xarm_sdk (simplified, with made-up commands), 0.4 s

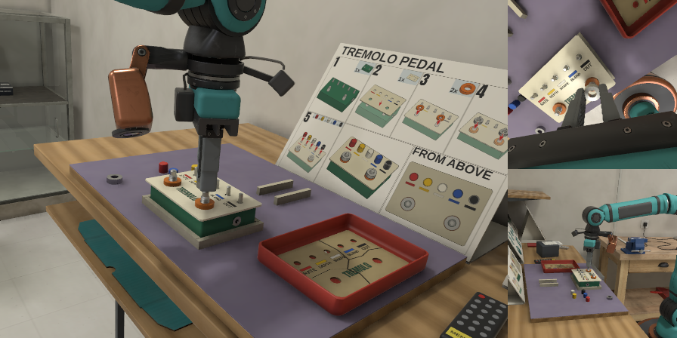R 599 102 100, 0 0 -100, -30 -95 0, 22. Camera 354 -377 312, 52 78 -34, 85 -52 11
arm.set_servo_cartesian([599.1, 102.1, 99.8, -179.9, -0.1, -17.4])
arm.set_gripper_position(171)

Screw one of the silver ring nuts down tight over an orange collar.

arm.set_servo_cartesian([599.9, 102.4, 82.9, -179.9, -0.2, -17.4])
arm.set_gripper_position(0)
